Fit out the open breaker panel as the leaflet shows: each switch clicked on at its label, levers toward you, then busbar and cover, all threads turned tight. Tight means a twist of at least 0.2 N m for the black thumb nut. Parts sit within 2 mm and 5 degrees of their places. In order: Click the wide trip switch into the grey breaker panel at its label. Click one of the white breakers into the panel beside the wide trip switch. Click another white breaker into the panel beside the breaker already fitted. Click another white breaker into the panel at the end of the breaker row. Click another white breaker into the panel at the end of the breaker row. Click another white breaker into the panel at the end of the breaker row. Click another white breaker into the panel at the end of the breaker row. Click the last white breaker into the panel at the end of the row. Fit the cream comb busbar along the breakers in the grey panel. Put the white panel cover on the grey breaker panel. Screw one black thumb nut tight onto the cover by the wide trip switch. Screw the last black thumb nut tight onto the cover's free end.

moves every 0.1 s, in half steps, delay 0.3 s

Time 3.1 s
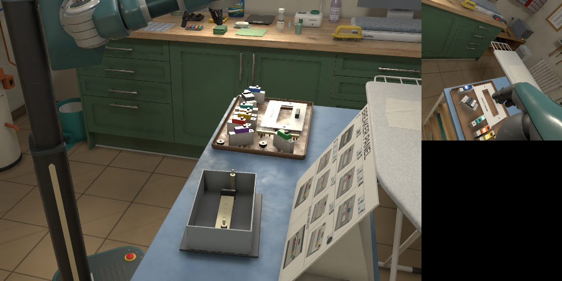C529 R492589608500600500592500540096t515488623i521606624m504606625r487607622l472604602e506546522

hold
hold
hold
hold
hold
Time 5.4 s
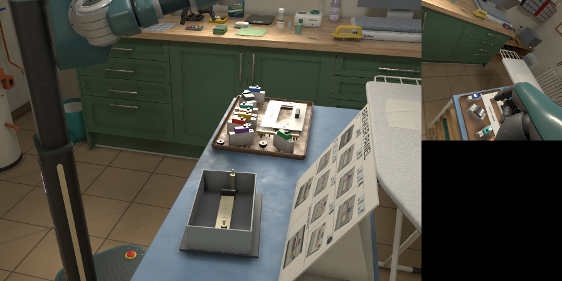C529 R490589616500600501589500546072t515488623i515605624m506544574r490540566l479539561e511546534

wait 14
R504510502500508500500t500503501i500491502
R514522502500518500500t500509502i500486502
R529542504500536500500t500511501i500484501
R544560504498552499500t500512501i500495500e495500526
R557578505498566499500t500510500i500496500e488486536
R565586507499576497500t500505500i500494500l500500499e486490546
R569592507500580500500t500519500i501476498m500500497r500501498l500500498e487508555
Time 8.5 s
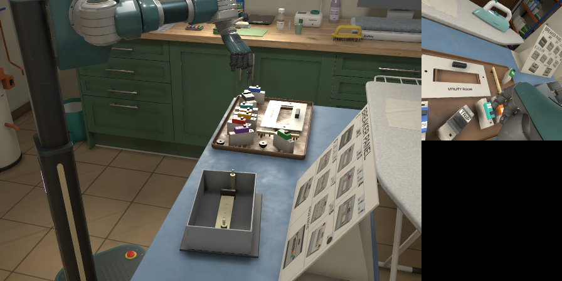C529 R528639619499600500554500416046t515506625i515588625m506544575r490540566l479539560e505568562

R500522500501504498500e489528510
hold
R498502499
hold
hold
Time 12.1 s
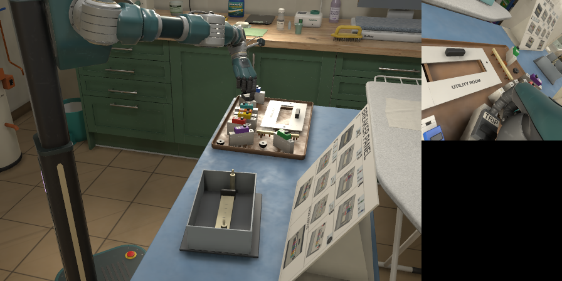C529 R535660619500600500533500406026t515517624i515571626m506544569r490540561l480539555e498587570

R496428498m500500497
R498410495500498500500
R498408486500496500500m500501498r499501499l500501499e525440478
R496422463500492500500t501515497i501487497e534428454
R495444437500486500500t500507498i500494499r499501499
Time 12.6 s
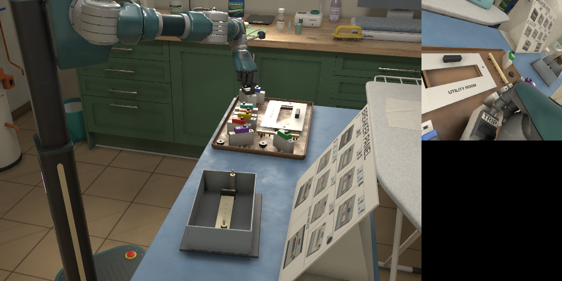C529 R535651619500600500533500406026t515516624i516571625m506544565r491541557l479540552e500583567

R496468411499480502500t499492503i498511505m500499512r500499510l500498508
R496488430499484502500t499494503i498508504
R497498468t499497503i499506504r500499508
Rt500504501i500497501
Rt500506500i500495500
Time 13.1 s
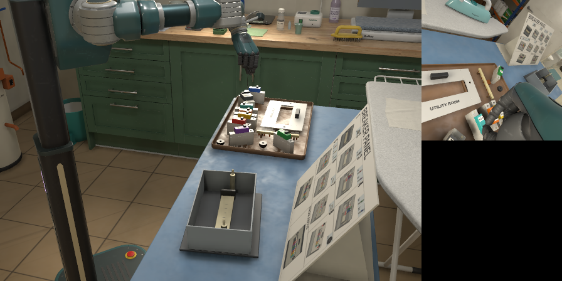C529 R534634608501600501542500409000t516536621i517553622m506544565r490541558l479540552e510568551

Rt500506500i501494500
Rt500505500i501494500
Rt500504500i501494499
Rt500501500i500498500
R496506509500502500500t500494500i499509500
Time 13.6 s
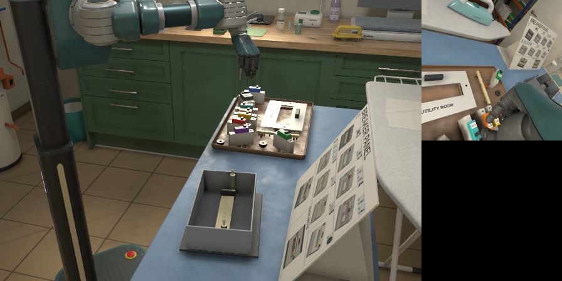C529 R534634604500600500545500411000t515536624i516556626m506544575r490540566l478539559e511567547

R495516517500504500500t500488500i498516500
R494534534500510500500t500483500i499519499e482506551
R494550552500514500500t500481500i499520499
R494560563501518498500t500481500i500519500
R493564560501518498500t500483500i500517500
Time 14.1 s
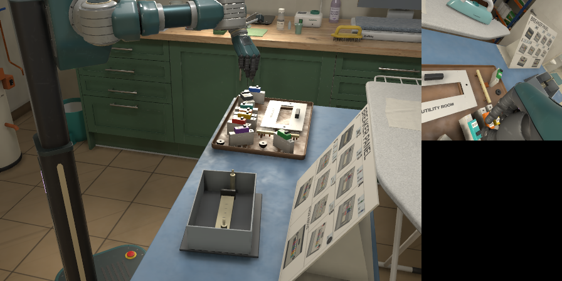C529 R534636605500600500544500410003t515533624i516559626m506544575r490540566l478539559e511569549

R493552545501514498500e458560567
R494534528500508500500i500505500e466546542
R495516511e481528522
R498504504
R497500501501500498500
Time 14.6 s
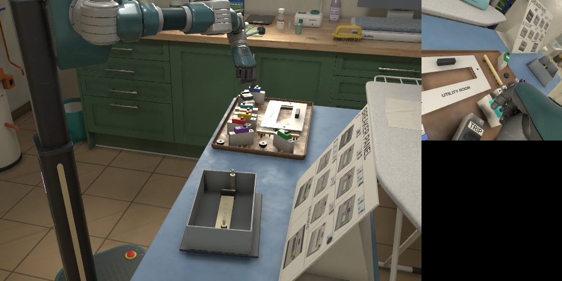C529 R533650619500600500531500405043t515507625i515587625m506544575r490540566l478539559e501578567

hold
Ri500499500
R498504499t500504500i500495500
R498512499
R497524501t500504500i500495500e487526510
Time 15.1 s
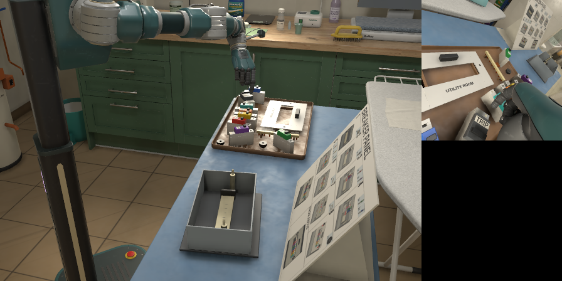C529 R533652620500600500529500404046t515505625i515588626m506544575r490540566l478539559e499582570

R499532502t500503500i500495500e484534512
R498532499t500503500i500495500
R498524499t500503500i500495500
R498512499t500504500i500495500
Ri500495500
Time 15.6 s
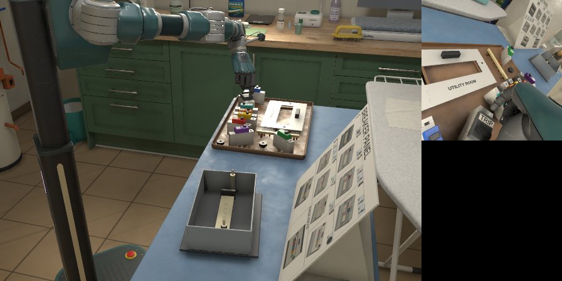C529 R533656620500600500530500404040t515509625i515583626m506544575r490540566l478539559e497585571

R496500498t500504500i500495500
Rt500504500i500495500
Rt500504500i499500500
Rt500500499i500501500
Rt500505499i500494499m500500499
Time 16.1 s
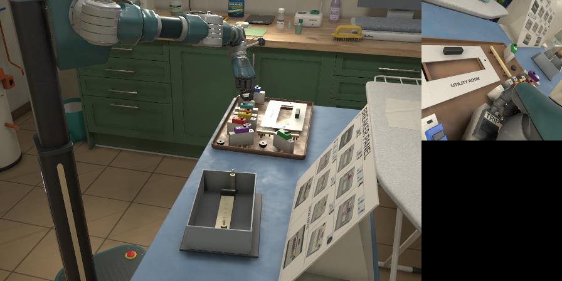C529 R534660620500600500529500404030t515514625i515575626m506544575r490540566l478539559e496588572

Rt500512498i501486497m500500497r500500497l501501498
Rt501518497i502481495
Ri502483496m500500497r500500497l501501497
Rt501518497i502483496m500500497r500500497
Rm500500497l500500498
Rm500500497r500500497l500500498
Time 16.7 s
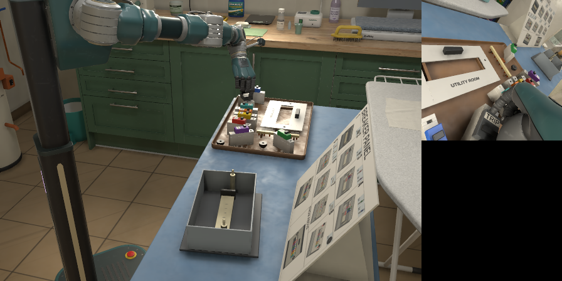C529 R534660620500600500529500404026t515517624i515572625m506544572r490540564l479539558e496588572

Rm500500497r500500497l500500498
hold
R496490500m500500497r500501497l500501498
R496478500
R498456499m500500497l500501498
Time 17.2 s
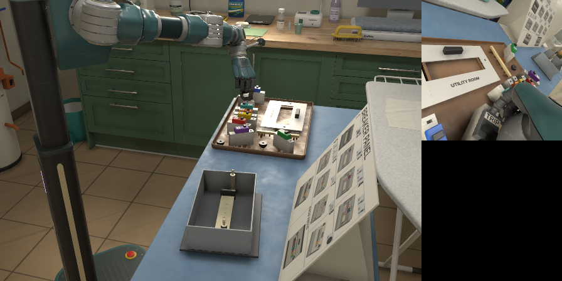C529 R534660620500600500529500404026t515517624i515572625m506544568r490540560l479540554e496588571

R498432499
R498414495m500501498r500501499l500501499
R496406489500498500500e523440482
R496414470500492500500e533426464
R494432445498486499500r499501499
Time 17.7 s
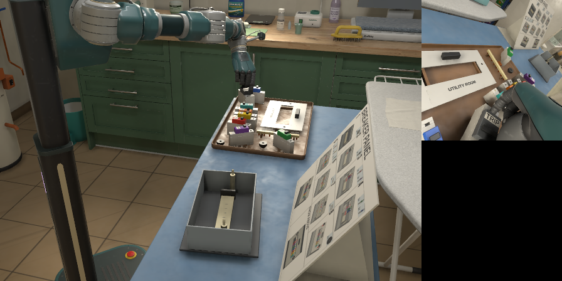C529 R534653620500600500529500404026t515517624i515572625m506544564r490541557l478541552e499583570

R494458410498480499500
R494478384500474500500
R497490368499470502500e532408378
R499496364499470502500
R503492364499470502500
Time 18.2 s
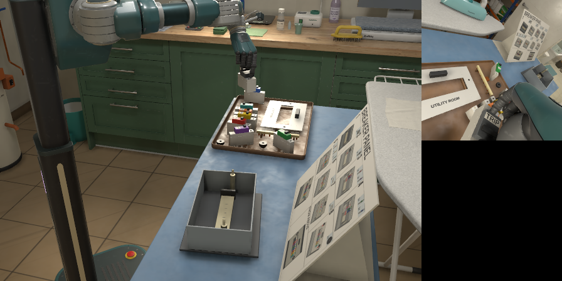C529 R533634610501600500538499408026t515517624i515572625m506545563r490542556l478542551e508568555

R504498366499470502500
R510498364497470501500
R509498366498470499500
R507496365500472500500
R504496366500472500500e448522335
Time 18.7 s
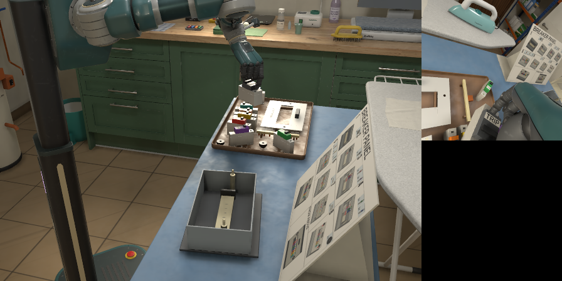C529 R534633575500600501561500421026t515517624i515572625m506545563r489543556l478542551e514553520

R502498367500472500500e430544336
R497500368500472500500e408560337
R491498367498472499500e386564343
R483498366498472499500
R474498366498474499500
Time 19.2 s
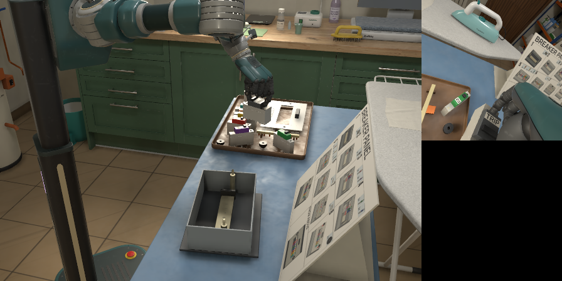C529 R536633541500600501580500439026t515517624i515572625m506545563r489543556l478542551e503556479

R463500370500474500500
R450500375500474500500e305574416
R440502379500474500500e298570444
R432502387501474498500e301552471
R427504393500476500500e312528491
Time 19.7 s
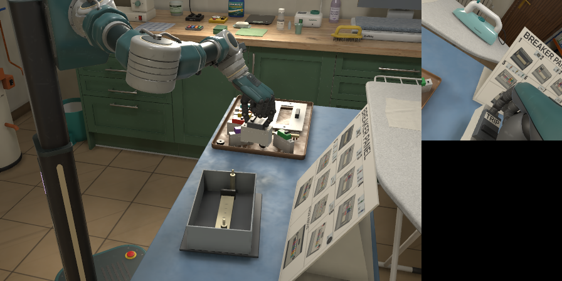C529 R531633506500600500592500460026t515517624i515572625m506545563r489543556l478542551e467572445

R432506411498480499500e344508506
R445510432498484499500e385496513
R464514458500490500500
R481514479
R494510493500498500500
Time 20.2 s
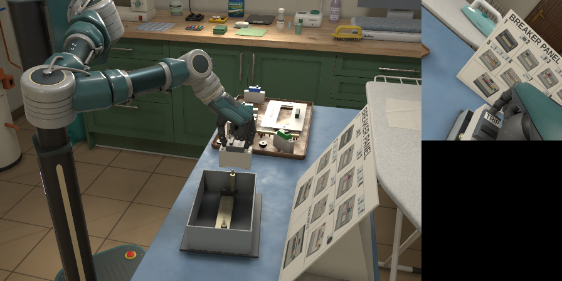C529 R516634480500600501598500479026t515517624i515572625m506545563r489543556l478542551e420583438

hold
hold
hold
hold
hold
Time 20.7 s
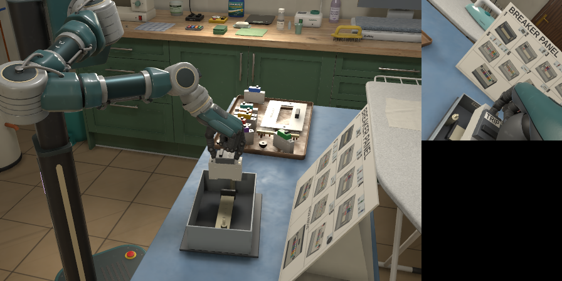C529 R509637472501600500599500486026t515517624i515572625m506545563r489543556l478542551e410582440

R502498505
R501498507
hold
hold
hold
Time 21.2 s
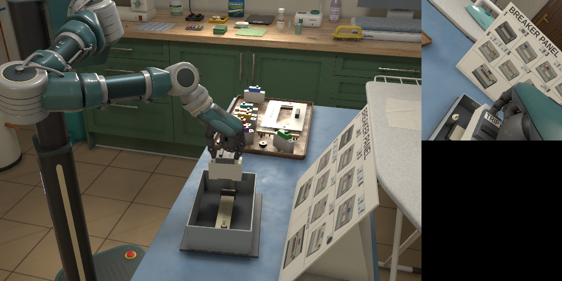C529 R509637472500600500599500486026t515517624i515572625m506545563r489543556l478542551e410582440

R505508504499500502500
R508518506497500503500
R508536508e519510497
R504548506497498501500e511518500
R500554504
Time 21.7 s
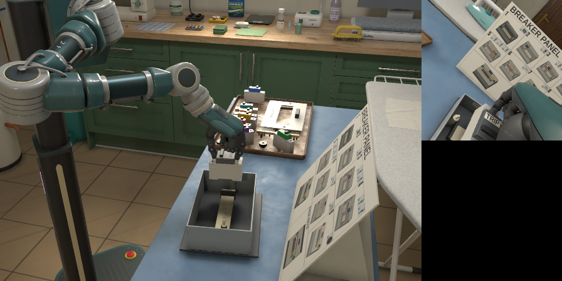C529 R510638472500600500599500486026t515517624i515572625m506545563r489543556l478542551e411582439

R499554502
R498548504
R500540504e508514501
R499532506e505516502
R500528504e505516502
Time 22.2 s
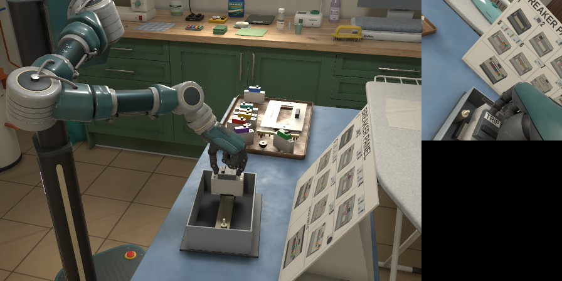C529 R511651473499600499599501487026t515517624i515572625m506545563r489543556l478542551e414585439

R498526504e505512502
R498524504e505510502
R497528501e505510502
R498532499
R498532499500502504500
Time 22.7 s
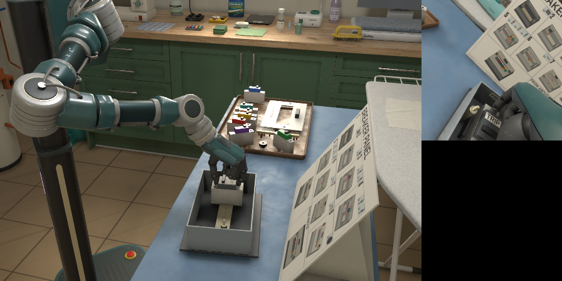C529 R511658474500600499599500487026t514517624i514571625m506545563r489543556l478542551e416588440

hold
hold
hold
Rt501510499i501492499
R496526500t500501500i500500501
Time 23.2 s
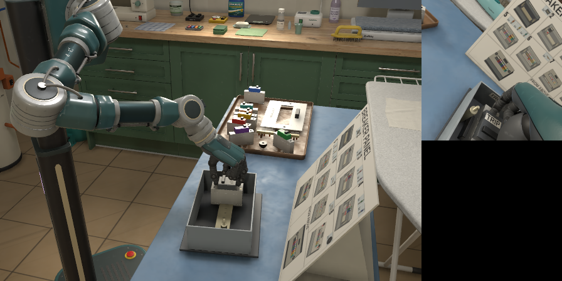C529 R511658474500600499599500486027t514515624i514570624m506545563r489543556l478542551e417589440

R497518503499500502500t500499500i500501500
R497506503t500499500i500503500
R496486505t500499500i500504500
R500462509500500500500t500498500i500505500e494490499
R508444526501502498500t501492500i500512501m500499504r500500503l501498502
R516444544501504498500t501490500i500514501m500498507r500499504l500499503
R528460569500508500500t501494501i500512501m500498508r500498507l501498505
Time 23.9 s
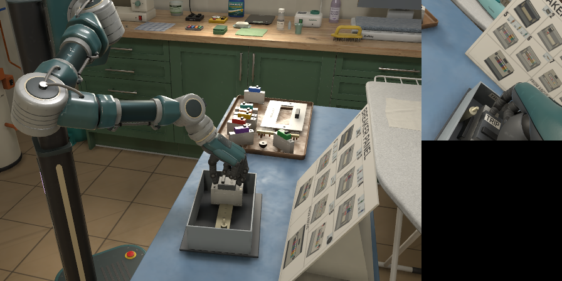C529 R512657474499600499599501486031t514512624i515572624m506545563r489543556l478542551e417588440

R538476591499512502500t500499501m500500506l500500504
R541488610499512502500m500501505r500500504e654466498
R537494619498512499500t500501500r500500502l500500502e686426514
R528500626498512499500r500500502e702408539
R519502631500512500500
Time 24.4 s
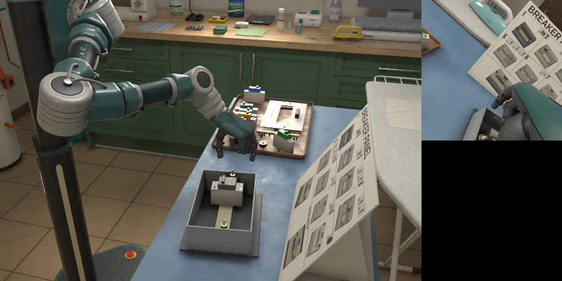C529 R518646489500600499598500479046t515505624i514587625m506543572r490541563l478540556e430587438

R511500634502510501500r500500502l501500501
R503500632502508501500
R497500632502508501500
R495500631500508500500l500499501
R493498630500508500500
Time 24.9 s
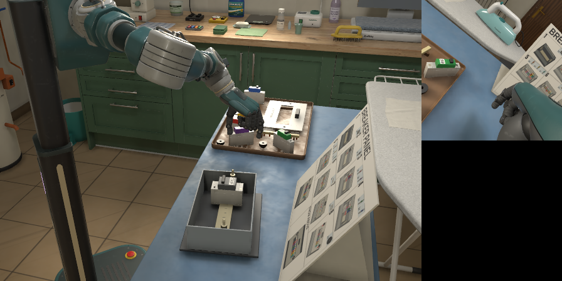C529 R524646521500600499595500470046t515505624i514588625m506544574r490541566l478540558e478570451

R492500628500508500500
R492506617502508501500e554534611
R494512602503506499500l501500500e539532600
R496520573501504498500e523526578
R500520550501504498500e514516557
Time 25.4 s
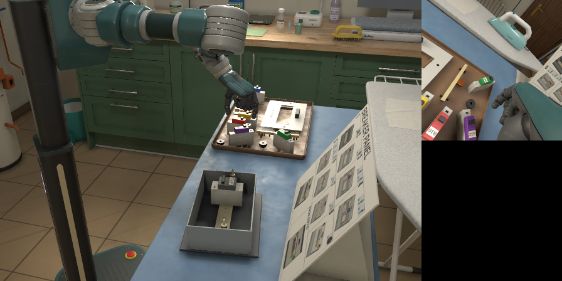C529 R524646554500600499593500463046t515505624i514588625m506544574r490541566l478539559e507565485

R498524525e506516531
R499518508
hold
hold
R497500501
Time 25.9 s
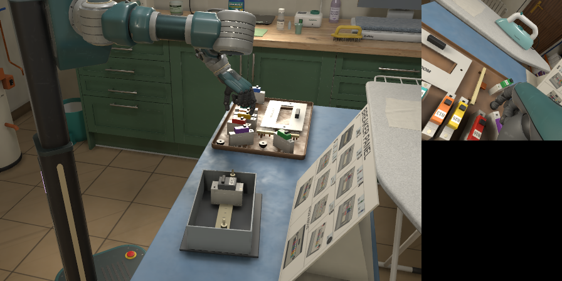C529 R524652569500600500591500459046t515505624i514588625m506544574r490541566l479539559e513571504

hold
hold
hold
R494498499
R495498498
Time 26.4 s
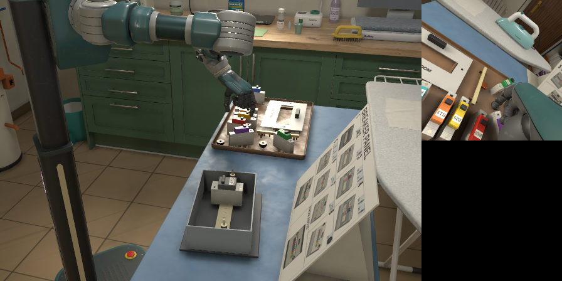C529 R524652569500600500591500460046t515505624i514588625m506544574r490541566l479539559e513572504

hold
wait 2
R497506501t500505500i500495500
R499516502500498500500
R499526502i500495500
R499530502t500504500i500495500
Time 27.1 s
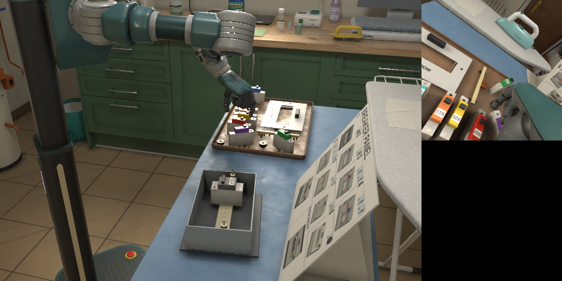C529 R523652568500600500591500460046t515505624i514588625m506544574r490541566l479539559e513572504

R499528502t500504500i500495500
R497522501t500504500i500495500
Rt500504500i500495500
Rt500504500i500495500
Rt500504500i500495500
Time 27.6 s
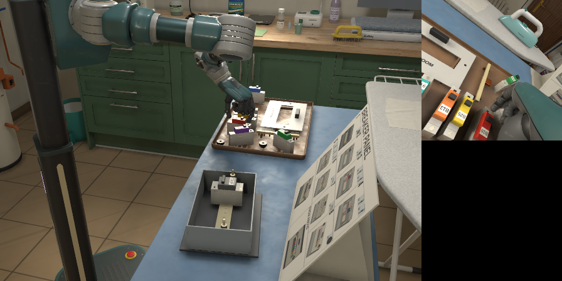C529 R524659568500600500592500460035t515512624i514580625m506544574r490541566l479539559e513575505

Rt500504500i500495500
Rt501500500i500499500
R497500501t501506499i501493499m500500499r500500499
Rt501513498i502487497m500500497r500500497l500500498
Rt501518497i502483496l501500497
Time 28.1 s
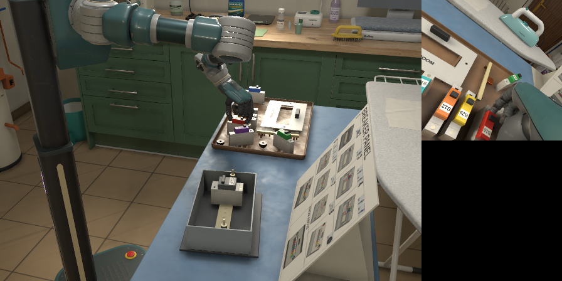C529 R524660568500600500592500460028t515516624i515574626m506544574r490541566l479539559e513576505

Rm500500497r500500497
Rt501518497i502483496m500500497r500500497l501501497
Rm500500497
Rm500500497r500500497l500500498
R497496501m500500497r500500497l500500498
R497488501
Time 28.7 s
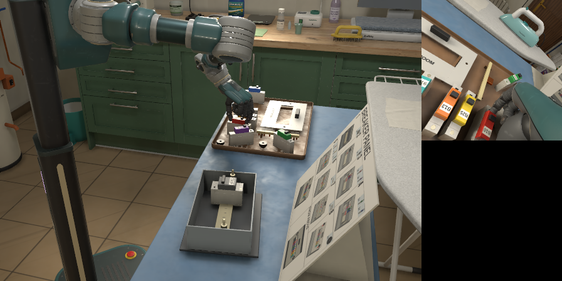C529 R524660568500600500592500460025t515518624i515572625m506544569r490541562l479540556e513576505

R497474501m500500497r500501497l500501498
R497450501
R497430501
R499414497500504500500m500501498r500501498l500501499
R499408493500510500500
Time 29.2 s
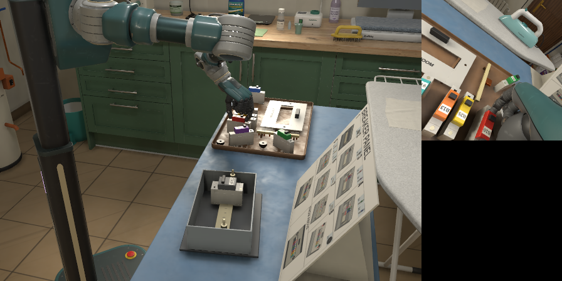C529 R524657568500600500592500460026t515518624i515572625m506544565r490541558l478540553e513575505

R497420481498524499500
R496440465498542499500
R496466450499566502500e496470494
R496484439500584500500e497458503
R495494437498594499500e497456507
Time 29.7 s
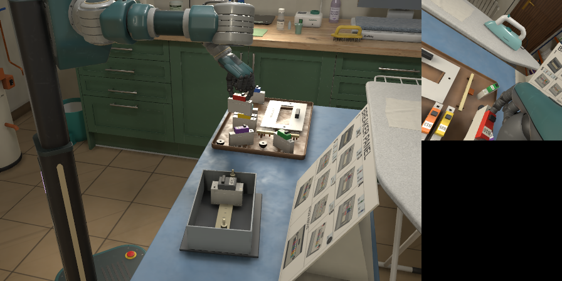C529 R524637565500600500587500450026t515518624i515572625m506545563r490542556l478541551e513565501

R493496436498596499500e495474491
R491498437499598502500e493488477
R488500433499598502500e490490469
R487500431498598499500e485498454
R486498428498596499500e479508438
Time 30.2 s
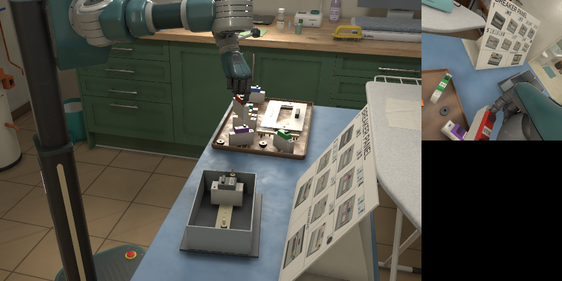C529 R523633550500600501529500404026t515518624i515572625m506545563r490542556l478541551e512557500

R484498418500596500500e469518421
R481498409500596500500e455516404
R478498396500594500500
R477498389499592502500
R476498380499584502500
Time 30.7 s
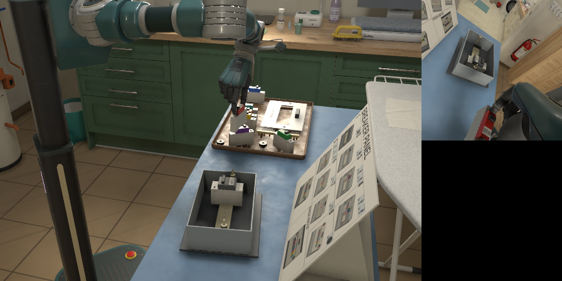C529 R520634533500600500453500412026t515518624i515572625m506545563r490542556l478541551e507558486

R477498374500576500500
R477498369498564499500
R475500369498554499500
R478502372498544499500
R479502379500538500500
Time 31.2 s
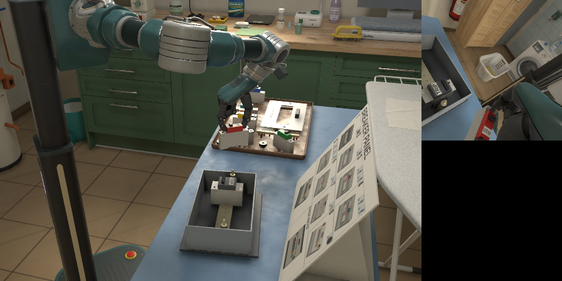C529 R514633500500600501403500476026t515518624i515572625m506545563r490542556l478541551e486565457

R483508401498528499500
R486512424497520501500e462502483
R493512457497510501500e484492493
R495510481498506499500e495492498
hold
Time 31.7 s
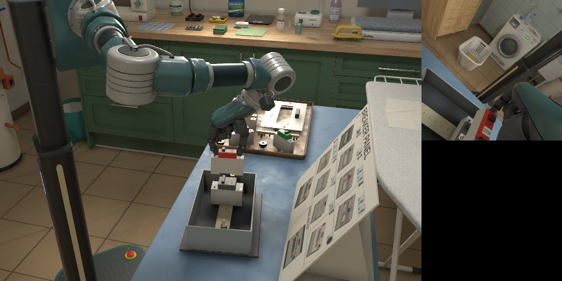C529 R509635472500600501400500509026t515518624i515572625m506545563r490542556l478541551e462574443

R498500499
hold
hold
R497508503498498499500
R496518505496498498500
R497534503
